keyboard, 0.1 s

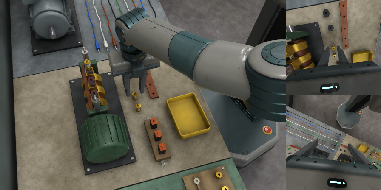R 59 364 834, 0 100 0, 52 0 -85, 128. L -13 716 468, 0 100 -1, 96 0 27, 32. Camera 763, 1 85 53, 100 -2 0

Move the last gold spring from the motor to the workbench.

L> a5 r21
